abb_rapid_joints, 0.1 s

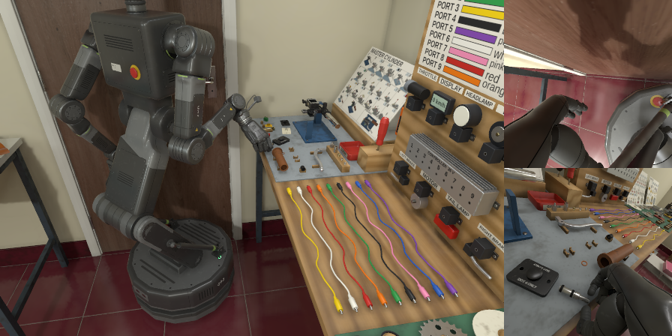R joints -20 3 -4 124 -40 -101 107, 246 -329 821, 26 -8 -96, -27 -96 0, 8, tips 17 30 107, 18 63 108, 7 43 74, -10 40 66, -22 39 59. L joints -44 6 1 76 3 -39 89, -70 258 531, -11 -55 -83, 5 -84 55, 96, tips 15 12 123, 21 -106 124, 4 -106 125, -13 -107 122, -28 -104 102. Torso joints 384. Base. Camera -747 -974 1484, 69 49 -54, 58 -82 0
T_ROB_R: MoveAbsJ [-20.4,2.6,-4.4,124.4,-40.0,-101.2,106.7], vmax, fine, tool0;
T_ROB_R: g_MoveTo 7.9;
T_ROB_R: Set_thumb [17.4,30.4,106.8];
T_ROB_R: Set_index [18.0,63.4,107.6];
T_ROB_R: Set_middle [6.5,43.1,74.2];
T_ROB_R: Set_ring [-9.9,40.3,65.6];
T_ROB_R: Set_little [-21.7,39.1,59.2];
T_ROB_L: MoveAbsJ [-44.1,6.4,1.4,76.4,3.4,-39.4,89.2], vmax, fine, tool0;
T_ROB_L: g_MoveTo 96.0;
T_ROB_L: Set_thumb [15.1,12.0,123.1];
T_ROB_L: Set_index [21.1,-105.7,124.2];
T_ROB_L: Set_middle [4.0,-106.2,125.3];
T_ROB_L: Set_ring [-12.5,-106.9,121.5];
T_ROB_L: Set_little [-28.1,-104.4,102.2];
Set_torso [383.6];
Set_base [0.0,0.0,0.0];

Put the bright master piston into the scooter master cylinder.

T_ROB_R: MoveAbsJ [-20.3,2.6,-4.4,124.3,-40.0,-101.2,106.8], vmax, fine, tool0;
T_ROB_R: g_MoveTo 0.7;
T_ROB_R: Set_thumb [17.4,34.8,106.3];
T_ROB_R: Set_index [18.0,59.0,108.0];
T_ROB_R: Set_middle [6.5,43.1,74.3];
T_ROB_R: Set_ring [-10.3,40.2,65.3];
T_ROB_R: Set_little [-21.6,39.4,58.8];
Set_base [0.3,-0.1,0.0];
